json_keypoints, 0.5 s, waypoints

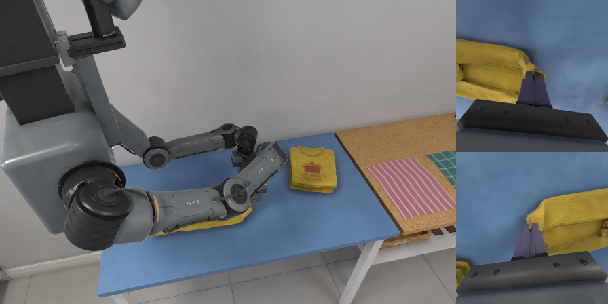R 499 8 885, -13 3 -99, -97 23 13, 4. L 530 153 884, -14 3 -99, 96 -23 -15, 4. Base. Camera 133 -695 1895, 27 68 -68, 91 -41 -4
{"right": {"points": [514.3, 3.8, 1004.0, 510.6, 5.2, 883.5, 487.2, 10.7, 886.7]}, "left": {"points": [547.4, 149.6, 1002.7, 541.7, 150.7, 882.3, 519.0, 156.0, 885.7]}, "base": [0.0, 0.0, 0.000]}

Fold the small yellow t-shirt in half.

{"right": {"points": [494.1, 4.1, 1015.2, 483.1, 5.7, 895.3, 463.9, 10.2, 898.8]}, "left": {"points": [526.3, 153.9, 1017.3, 519.9, 155.2, 896.9, 497.7, 160.5, 900.4]}, "base": [0.5, 0.3, 0.000]}
